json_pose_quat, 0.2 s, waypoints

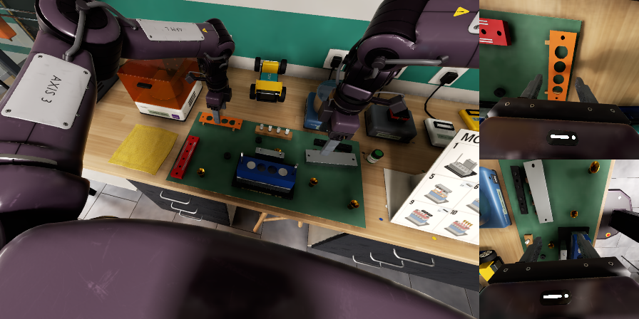R 476 -127 946, 0 1 -100, -100 -8 0, 70. L 615 216 819, 0 0 -100, 100 0 0, 66. Base. Camera 122 17 1359, 49 13 -86, 24 -97 0
{"right": {"position": [0.476, -0.127, 0.946], "rotation": [0.001, -0.734, 0.679, 0.004], "gripper": 0.070}, "left": {"position": [0.615, 0.216, 0.819], "rotation": [0.000, 0.706, 0.708, -0.001], "gripper": 0.066}, "base": [0.000, 0.000, 0.000]}

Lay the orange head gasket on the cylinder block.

{"right": {"position": [0.519, -0.208, 0.946], "rotation": [0.000, -0.735, 0.678, 0.002]}, "left": {"position": [0.615, 0.217, 0.819], "rotation": [0.002, 0.709, 0.705, 0.000]}}
